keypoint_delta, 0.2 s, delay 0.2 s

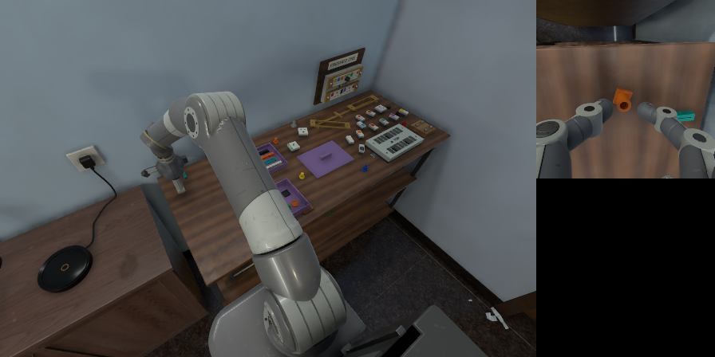R -374 795 638, -5 99 9, -47 -10 87, 28, tips 0 -27 176, 30 125 157, 0 24 178, -30 124 158. Base. Camera 843, 0 76 65, 100 0 0

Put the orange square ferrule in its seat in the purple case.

R501516499494499509501500495t500505500i500500500m500495500r500501499 B500500500
